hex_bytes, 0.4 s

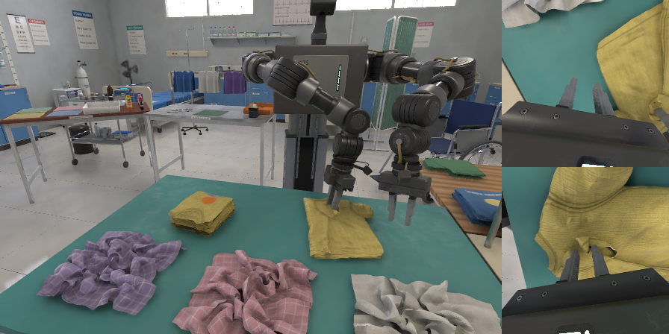R 275 467 832, -12 99 0, 21 3 -98, 24. L 398 407 644, -1 99 -17, -72 11 68, 30. Base. Camera 1277, 0 37 93, 100 0 0

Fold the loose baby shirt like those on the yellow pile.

8047F77227CC8A1740C90800800800800800800B95800800800
